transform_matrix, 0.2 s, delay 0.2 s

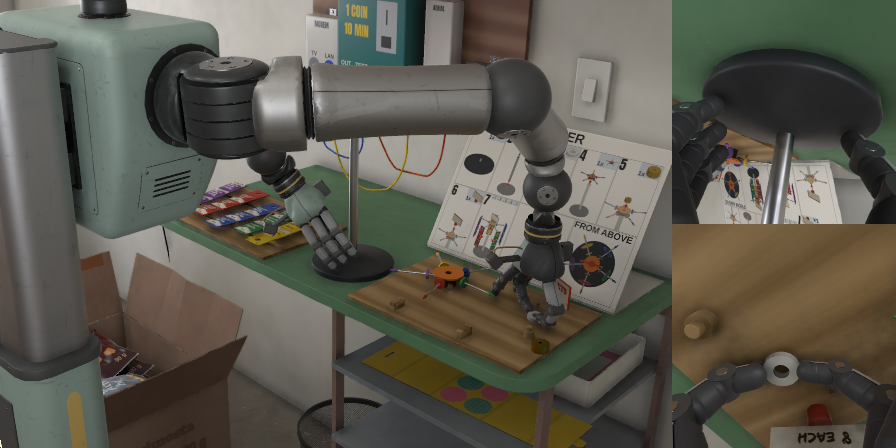R 589 -387 10, 1 0 -100, 46 89 0, 21, tips 0 -22 128, 23 98 133, 0 17 130, -23 98 133. L 528 11 37, 37 -49 -79, 71 70 -10, 95, tips 0 57 145, 23 -55 146, 0 -55 147, -23 -55 147. Base. Camera -553 -1020 682, 67 65 -37, 70 -72 0
right matrix: -0.887 0.462 0.008 0.589 0.462 0.887 0.001 -0.387 -0.007 0.004 -1.000 0.010; gripper: 0.021; thumb: 0.000 -0.022 0.128; index: 0.023 0.098 0.133; middle: 0.000 0.017 0.130; ring: -0.023 0.098 0.133
left matrix: -0.602 0.707 0.371 0.528 0.518 0.700 -0.492 0.011 -0.607 -0.104 -0.788 0.037; gripper: 0.095; thumb: 0.000 0.057 0.145; index: 0.023 -0.055 0.146; middle: 0.000 -0.055 0.147; ring: -0.023 -0.055 0.147
base: 0.000 0.000 0.000

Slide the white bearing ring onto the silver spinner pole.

right matrix: -0.887 0.462 0.007 0.590 0.462 0.887 -0.001 -0.387 -0.006 0.003 -1.000 0.026; gripper: 0.006; thumb: 0.000 -0.019 0.128; index: 0.023 0.087 0.140; middle: 0.000 0.013 0.128; ring: -0.023 0.090 0.139
left matrix: -0.619 0.704 0.348 0.526 0.511 0.698 -0.501 0.012 -0.596 -0.132 -0.792 0.029; thumb: 0.000 0.056 0.146; index: 0.023 -0.055 0.147; middle: 0.000 -0.056 0.147; ring: -0.023 -0.056 0.147
